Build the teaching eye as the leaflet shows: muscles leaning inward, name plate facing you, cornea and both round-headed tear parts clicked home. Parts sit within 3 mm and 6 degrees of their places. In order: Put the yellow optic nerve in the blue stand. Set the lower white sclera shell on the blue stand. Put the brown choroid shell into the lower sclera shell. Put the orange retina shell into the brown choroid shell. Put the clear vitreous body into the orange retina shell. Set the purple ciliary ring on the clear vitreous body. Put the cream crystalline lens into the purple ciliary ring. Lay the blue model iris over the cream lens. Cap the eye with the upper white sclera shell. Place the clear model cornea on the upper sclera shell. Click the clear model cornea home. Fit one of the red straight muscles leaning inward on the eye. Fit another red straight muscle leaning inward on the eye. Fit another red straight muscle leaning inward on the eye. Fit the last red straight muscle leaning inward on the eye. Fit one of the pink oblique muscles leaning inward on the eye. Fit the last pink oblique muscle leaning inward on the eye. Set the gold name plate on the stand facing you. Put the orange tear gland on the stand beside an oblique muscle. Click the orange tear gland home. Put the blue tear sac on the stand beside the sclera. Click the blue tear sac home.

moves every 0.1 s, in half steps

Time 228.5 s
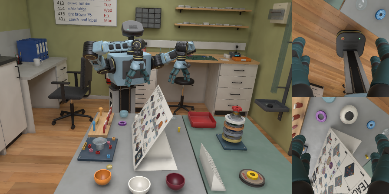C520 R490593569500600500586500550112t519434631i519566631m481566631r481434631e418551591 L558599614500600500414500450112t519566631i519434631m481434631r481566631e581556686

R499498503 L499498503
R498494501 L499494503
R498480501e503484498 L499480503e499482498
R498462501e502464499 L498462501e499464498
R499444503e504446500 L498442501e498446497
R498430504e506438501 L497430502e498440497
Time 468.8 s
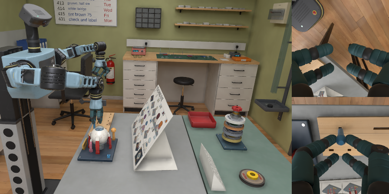C520 R437639532500600500499500600012t519487631i519515631m481511629r481490629e410560463 L421608643500600500565500576020t519518609i519482609m481482609r481518609e360570686

R513412468t500504499i500492498m500498500r500502500
R525398445501500502500m500497499r500503499
R536394421t500505498i500491497
R546400400i500492497
R552410387502500499500i500494498m500501500r500499500e448480450
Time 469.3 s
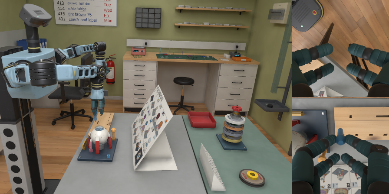C520 R442619522500600501499499600011t519487631i519515631m481509629r481492629e403554456 L421608643500600500565500576020t519518609i519482609m481482609r481518609e360570686

R557418380t500504499
R559424376m500501500r500499500
R560428373500502500500i500492498m500499500r500501500
R561430370m500499500r500501500
R562436369500502500500i500494497m500500501r500500501
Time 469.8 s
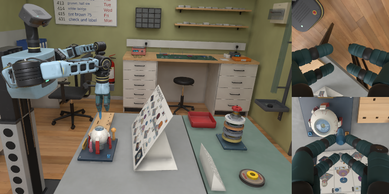C520 R454605499500600502499498600012t519487631i519515631m481509629r481491629e395552448 L421608643500600500565500576020t519518609i519482609m481482609r481518609e360570686

R563456367t500503499i500495498m500502501r500498501e488496491
R562484369499500498500i500496499m500503501r500497501
R553534385t500502499i500497499m500504501r500496501
R541582411i500498499
R525622442499500498500t500501500m500503501r500497501
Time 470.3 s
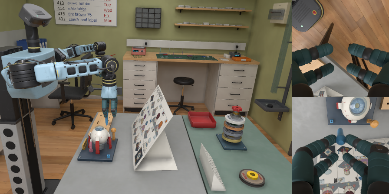C520 R465604476500600503499497600013t519487631i519516631m481512630r481488630e394554446 L421607643500600500565500576020t519518609i519482609m481482609r481518609e360570686

R513642468t500503499i500494498m500499499r500501499e503546493
R503638486t500506497i500489496m500494497r500506497e505540497
R499624494t500507497m500493497r500507497
R496600498t500508497i500488495m500493497r500507497
R497576499t500510496i500484493m500491496r500509496
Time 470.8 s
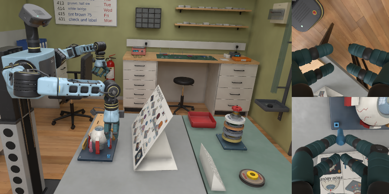C520 R467628472500600503499497600011t519487630i519515631m481507628r481493628e395562446 L421607643500600500565500576020t519518609i519482609m481482609r481518609e360570686

R497546499501502497500m500493497r500507497
R497524499t500509497i500486494m500495498r500505498
Rt500505499i500491497m500500501r500500501
Rt500503500i500495499m500504502r500496502
Rt500503499
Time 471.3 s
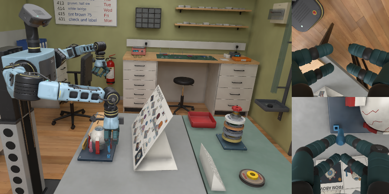C520 R467634472501600503500497600011t519487631i519514630m481507628r481493628e395564446 L421607643500600500565500576020t519518609i519482609m481482609r481518609e360570686

Rt500503499i500495499m500503501r500497501
R499500498
R498502489
R496504482t500502500i500496499m500502501r500498501
R496506482m500503501r500497501
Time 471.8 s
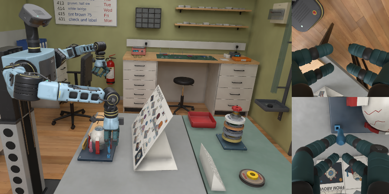C520 R467635471501600503500497600012t519487631i519515631m481511629r481490629e395564445 L421608643500600500565500576020t519518609i519482609m481482609r481518609e360570686

R497506488t500501499i500497499
R499506494
R499506498i500498499m500502500r500498500
R498506501t500503499i500496498m500499500r500501500
R498506501t500504499i500494498m500498499r500502499
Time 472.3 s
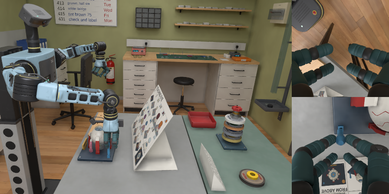C520 R467636469501600503500497600013t519486631i519515631m481513630r481487630e394565445 L421608643500600500565500576020t519518609i519482609m481482609r481518609e360570686

R497508499t500505499i500492498m500496499r500505499
R497510499m500496499
R497510499m500498499r500502499
Rt500503499i500495498m500501500r500499500
hold
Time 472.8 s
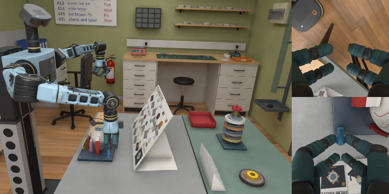C520 R467638469501600503500497600011t519487631i519515631m481510629r481491629e395565445 L421607643500600500565500576020t519518609i519482609m481482609r481518609e360570686

hold
hold
R497500499t500502499i500496499m500502501r500498501
R497504499i500497499
Rt500501500i500499500m500501500r500499500
Rt500499500i500501500
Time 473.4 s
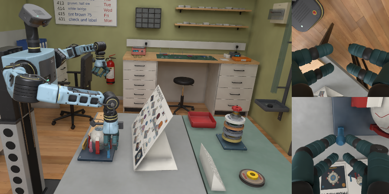C520 R467638469501600503500497600013t519486631i519515631m481512630r481489630e395566445 L421607643500600500565500576020t519518609i519482609m481482609r481518609e360570686

Rt500497500i500503500m500502500r500498500
Rt500495500i500505500m500504500r500496500
Rm500503500
Rt500497500i500502500m500503501r500496501
Rm500503501r500496501
Rm500504501r500496501
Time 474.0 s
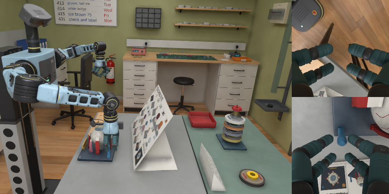C520 R467639469501600503500497600023t519481631i519520631m481516630r481484630e395566445 L421607643500600500565500576020t519518609i519482609m481482609r481518609e360570686

hold
hold
R498484501498500501500t500506500i500494500m500496501r500504501
R498472501496500500500m500496501
R500462504494500501500t500506500i500494500m500496500
